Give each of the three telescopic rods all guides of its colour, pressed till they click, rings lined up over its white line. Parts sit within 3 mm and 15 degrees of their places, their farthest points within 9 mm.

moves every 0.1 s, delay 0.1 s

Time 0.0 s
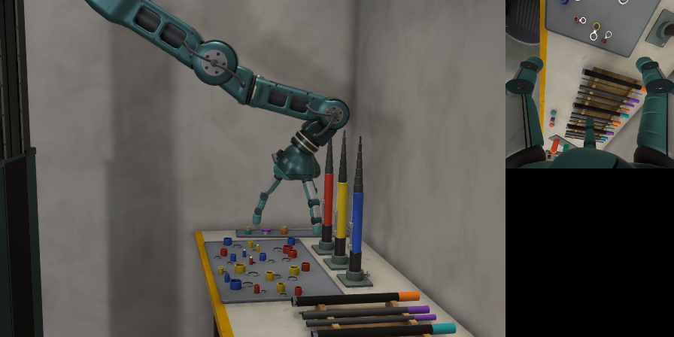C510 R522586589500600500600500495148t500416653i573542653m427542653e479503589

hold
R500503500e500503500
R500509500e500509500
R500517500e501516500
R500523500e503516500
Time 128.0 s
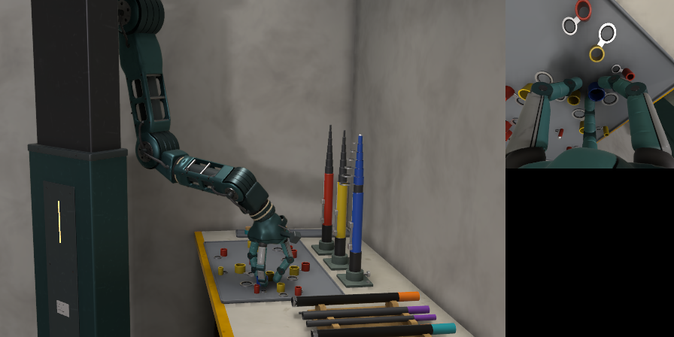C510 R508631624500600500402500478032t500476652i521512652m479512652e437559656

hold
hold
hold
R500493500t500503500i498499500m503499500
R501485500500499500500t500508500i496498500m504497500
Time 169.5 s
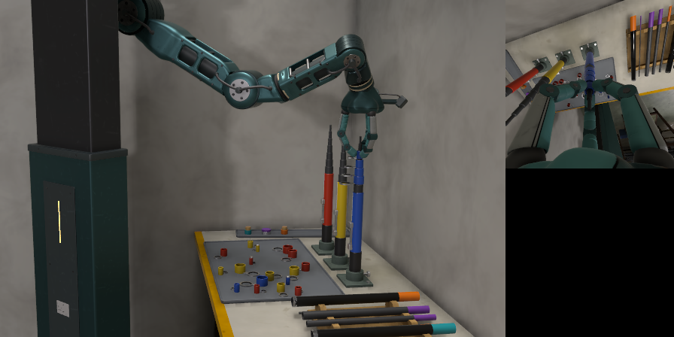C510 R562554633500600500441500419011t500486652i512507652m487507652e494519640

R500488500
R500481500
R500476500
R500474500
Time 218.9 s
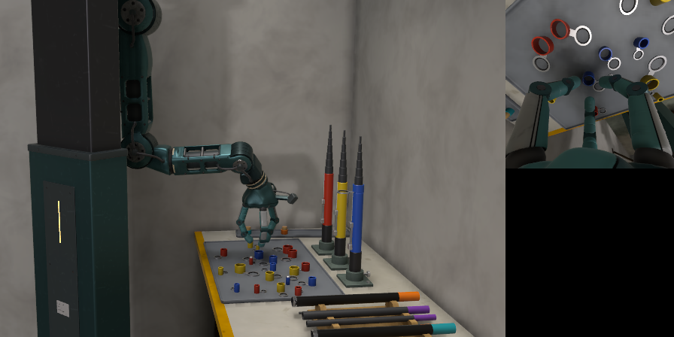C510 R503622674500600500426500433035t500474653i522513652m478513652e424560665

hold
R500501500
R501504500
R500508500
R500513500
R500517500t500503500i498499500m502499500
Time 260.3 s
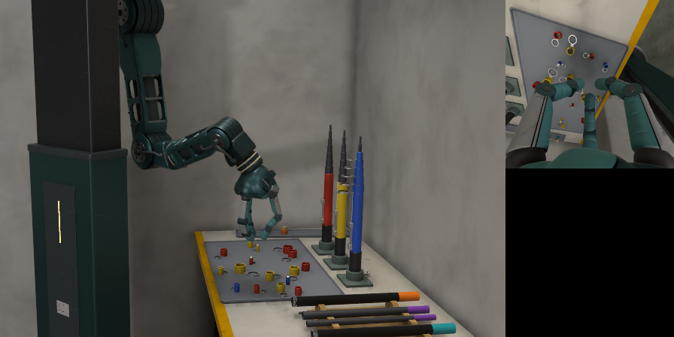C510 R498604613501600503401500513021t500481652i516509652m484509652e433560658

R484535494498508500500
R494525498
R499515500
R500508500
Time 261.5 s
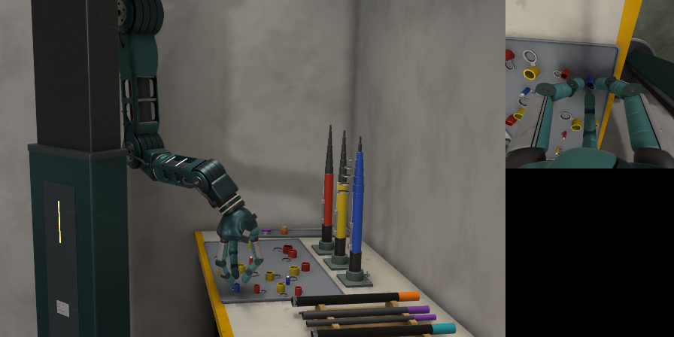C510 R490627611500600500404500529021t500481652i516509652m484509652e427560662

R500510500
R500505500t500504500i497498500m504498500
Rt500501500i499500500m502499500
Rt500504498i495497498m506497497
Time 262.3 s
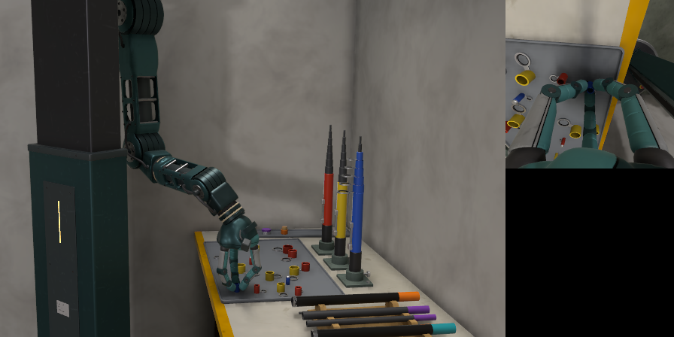C510 R490630611500600500404500529009t500488652i512507652m489506652e428560662

R506471502500497500500i491495495
R513458504501494500500t500507497
R524449506501489500500i491495495m509495495
R533444509501484500500
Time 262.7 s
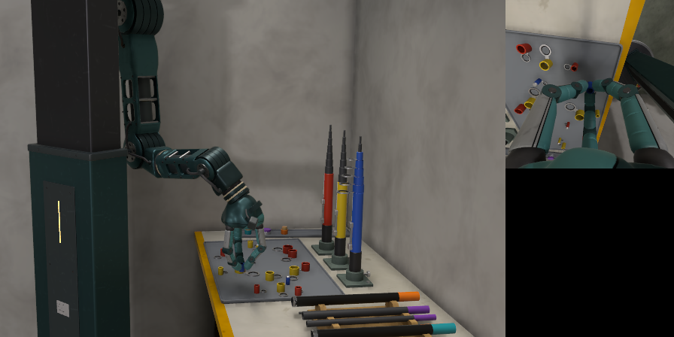C510 R494616612500600501403500523008t500488652i511507651m490506652e428560662

R537444511502481500500
R539445512502480500500
R540445512502479501500
R540445512502478501500
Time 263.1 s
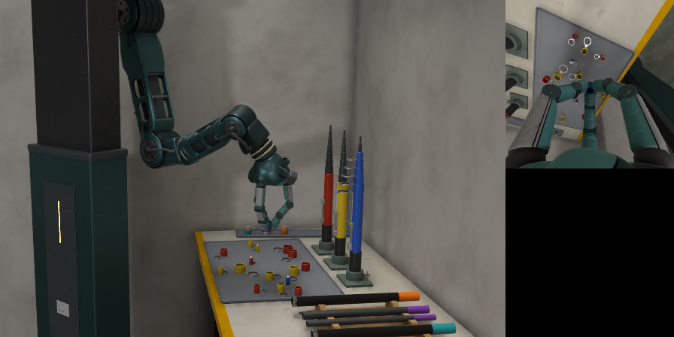C510 R510591617500600502400500494008t500488652i511507651m490506652e441558653

R540446512502478500500
R540447513501478500500
R540447513501478500500
R541447513501477500500
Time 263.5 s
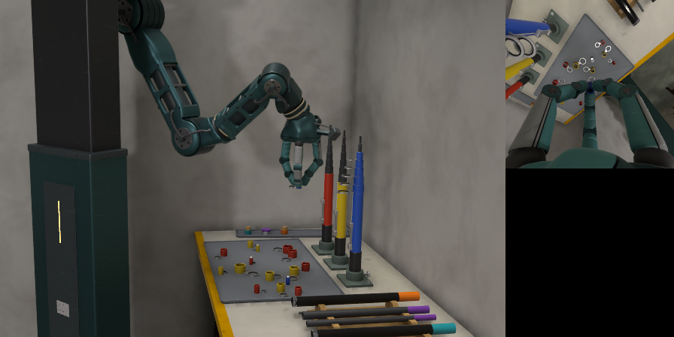C510 R528568622498600503408500462008t500488652i511507651m490506652e462548642

R541448514500478500500
R542449514500478499500
R542454514500479499500
R541461513500481498500
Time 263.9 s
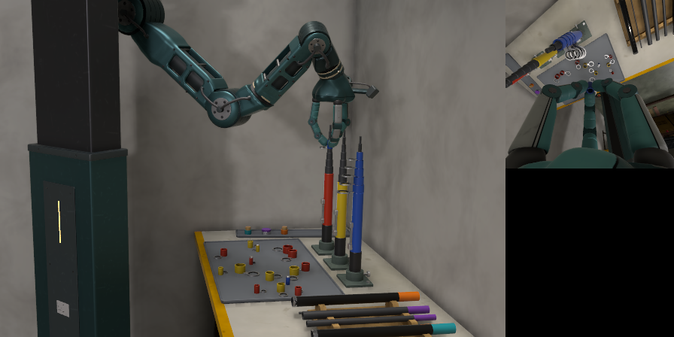C510 R546545628498600502426500433008t500488652i511507651m490506652e484530637

R538475512499485498500
R532489510498489498500
R520501506499494498500
R508507502
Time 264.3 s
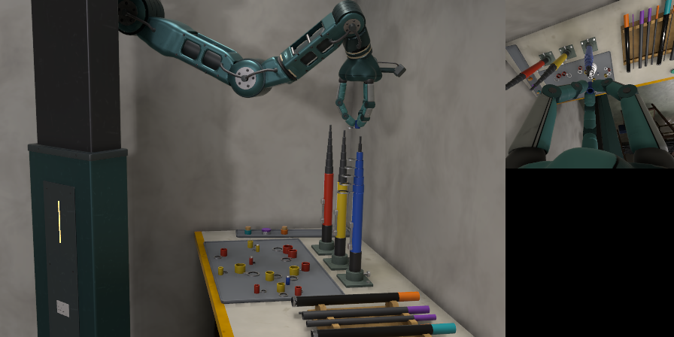C510 R561536633499600500441500419008t500488652i511507651m490506652e497512638

R501507499500499499500
R499505499
hold
hold
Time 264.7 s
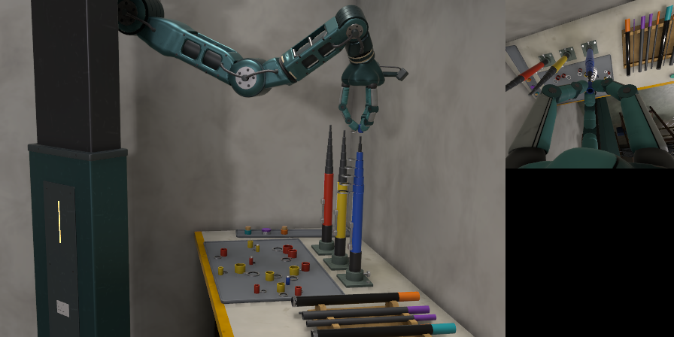C510 R562539633500600500443500418008t500488652i511507651m490506652e497512639

hold
R500503501t500505497i493496496m507496496
R500507501t500504498i495497497m505497497
R499512500t500503499i496498498m504497498
R499515500i497498498m503498498
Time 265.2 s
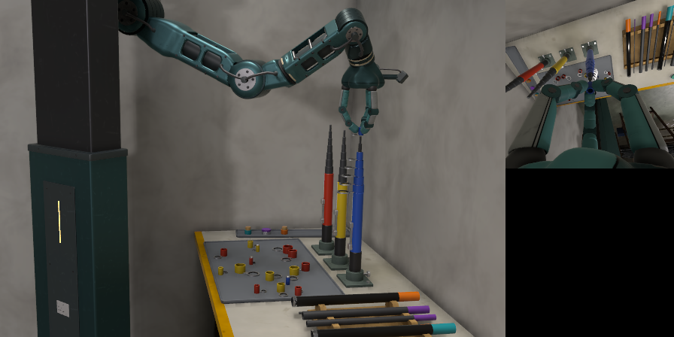C510 R562541633500600500443500418008t500488652i512507651m489506652e497513639

R500515500t500502499i497498499m503498499
R500514500i498498499m502498499
R499512500
R500510500t500501499i498499499m502499499
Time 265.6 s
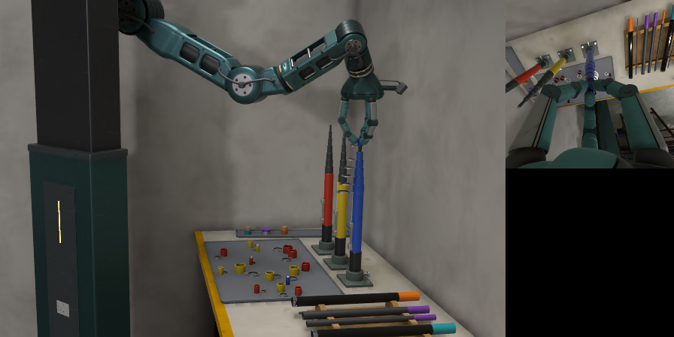C510 R562547633500600500443500418009t500488652i512507652m489506652e495516639

R500506500t500501500i499500500m501500500
R500504500t500499500i501500500m499500500
R500501500t500499500i501501500m499501500
R500498500t500498500i502501500m498501500
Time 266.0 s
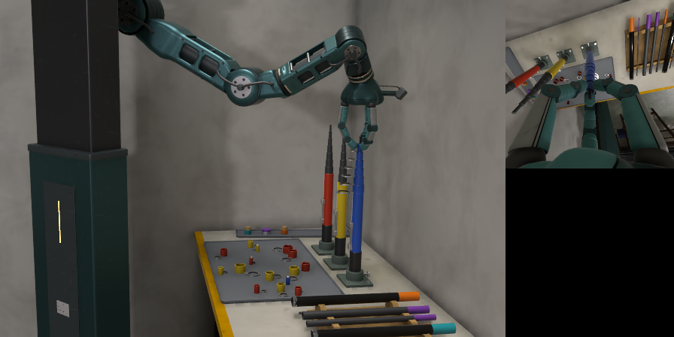C510 R562550633500600500442500418011t500487652i513507652m488507653e495517640

R500493500t500497500i503501500m498501500
R500489500t500496500i503502500m496502500
R500491500t500496500i502501500
R500494500t500503500i498499500m503498500
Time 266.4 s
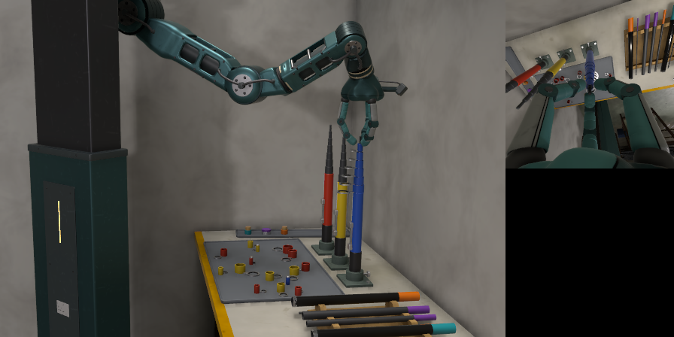C510 R562547633500600500443500418018t500483652i515509652m486508652e495516639

R500496500i497498500
R500497500
Rt500505500i496498500m505497500
Rt500504500i496498500m504497500
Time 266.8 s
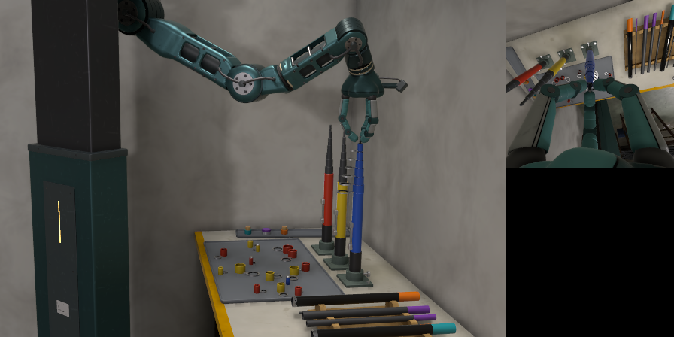C510 R562545633500600500443500418011t500487652i513508652m489506653e496515639

Rt500504500m505497500
Rt500505500i496498500m505497499
Ri496498500m501500499
R500502500t500499500i496498500
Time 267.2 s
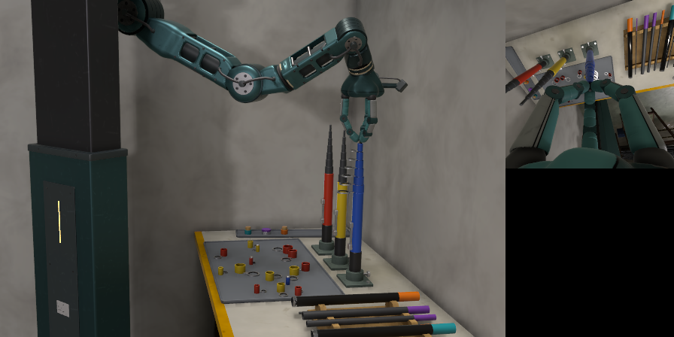C510 R562545633500600500443500418003t500491653i509505652m492505653e496515639

R501505500t500503499i498499499m504498498
R500508500t500503498i498499498m506497498
R500510500
R500514500m505497498
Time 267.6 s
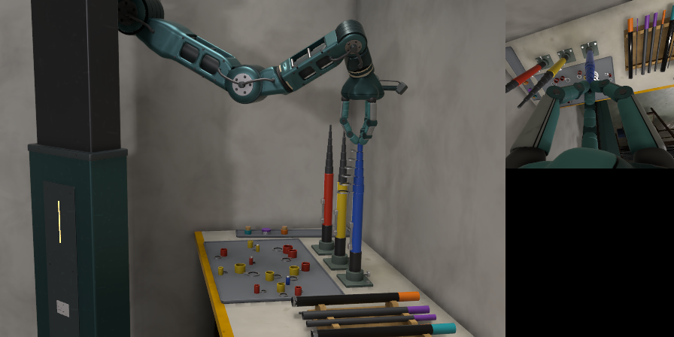C510 R562547633500600500443500418002t500491653i508505652m492504653e495516639

R500519500
R501522499
R502523499
R502523500
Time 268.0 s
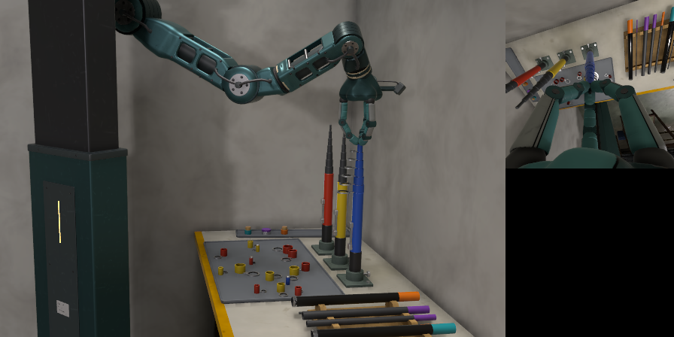C510 R562547633502600500443501418001t500491652i509505651m493504651e495517639

hold
hold
R502504499t500506498i494496498m507496498
R500488500i494496497m507496497
R488482500501501501500t500502499i498499499m502499499
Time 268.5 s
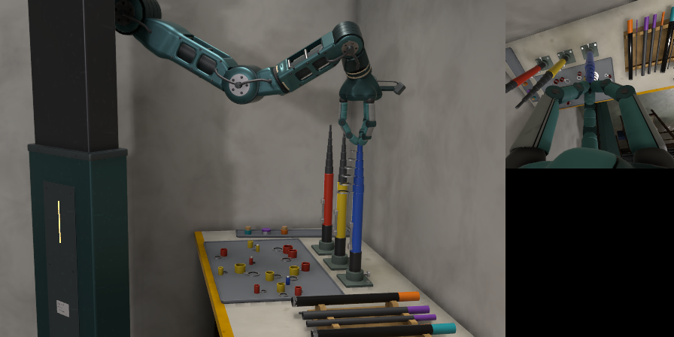C510 R562547633501600500443501418001t500491653i509505652m494504652e495516639

R471485500502502499500t500499499i501500499m499500498
R457510498503505499500t500499499i501500499m497502500
R455536496503509498500t500494500i505503500m493504501
R461553493502512499500t500492500i506504500m492505501
